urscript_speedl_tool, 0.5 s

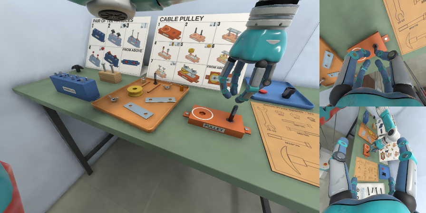R 333 -94 -53, -59 40 70, 75 -4 66, 126, tips 0 -73 123, 72 0 123, 0 72 123, -72 0 123. L 179 130 243, -1 100 -1, 98 1 -17, 21, tips 0 17 124, 17 0 123, 0 -17 124, -17 0 123. Base. Head 35 34. Camera 223, 0 56 83, 100 0 0

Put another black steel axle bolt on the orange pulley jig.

speedl(in_tool([0.000, 0.000, 0.000, 0.00, 0.00, 0.00]), a=5) # right
rq_move(0) # right
set_thumb([0.000, 0.000, 0.000]) # right
set_index([0.000, 0.000, 0.000]) # right
set_middle([0.000, 0.000, 0.000]) # right
set_ring([0.000, 0.000, 0.000]) # right
speedl(in_tool([0.145, -0.151, -0.022, -0.01, 0.00, -0.11]), a=5) # left
rq_move(210) # left
set_thumb([0.000, 0.000, 0.000]) # left
set_index([0.000, 0.000, 0.000]) # left
set_middle([0.000, 0.000, 0.000]) # left
set_ring([0.000, 0.000, 0.000]) # left
set_base([0.000, 0.000, 0.000])
set_head([0.00, 0.00])
